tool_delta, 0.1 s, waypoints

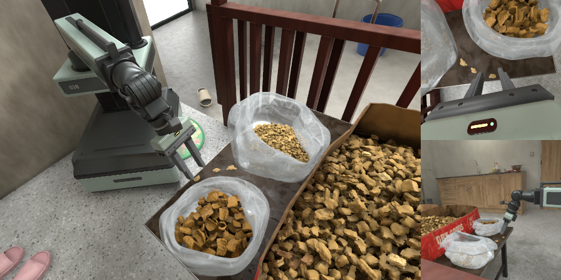R -107 530 397, 33 91 -24, -60 1 -80, 40. Camera 582, -9 72 69, 99 12 0

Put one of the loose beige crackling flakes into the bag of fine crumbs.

R488500526499500501500
